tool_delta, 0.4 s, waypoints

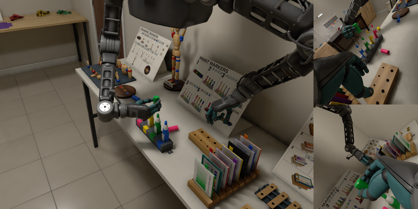R 2 570 899, 69 5 72, 72 0 -69, 20, tips 16 25 125, 23 59 125, 9 59 126, -11 43 56. L 271 623 835, 0 100 0, 100 0 -5, 41, tips 15 -19 124, 23 -75 125, 7 -75 125, -10 -41 66. Base. Camera 1585, 1 54 84, 100 -1 0

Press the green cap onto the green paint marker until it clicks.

R476506500495506500485t503531489i498486494m497485493r500500500 L500500500500500500499t500500500i500499500m500499500r500500499 B500500500
